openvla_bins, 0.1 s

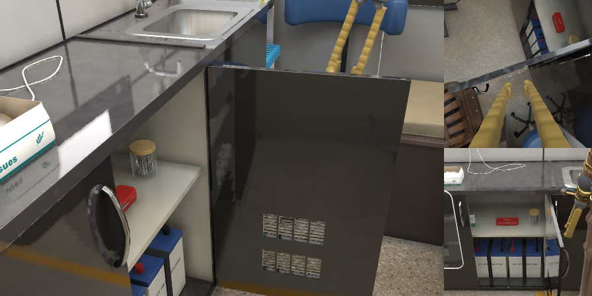R 314 -194 1217, -25 88 39, -87 -39 31, 34. Camera 730, -2 -88 -48

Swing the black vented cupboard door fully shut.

131 134 130 127 128 125 62
